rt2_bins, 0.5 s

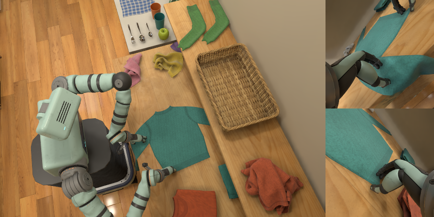R 472 -266 814, 0 0 -100, 99 11 0, 28, tips 12 19 105, 18 60 106, 3 59 105. L 360 -57 813, 1 0 -100, -100 5 -1, 41, tips 13 -12 105, 18 -65 105, 4 -65 105. Base. Camera 447 -425 2130, 7 37 -93, 96 -27 -4

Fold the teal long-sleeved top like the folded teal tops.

0 131 128 127 128 128 128 222 128 133 128 128 122 128 128 122 128 132 128 128 128 128 128 172 128 125 128 128 133 128 128 133 128 128 128 128
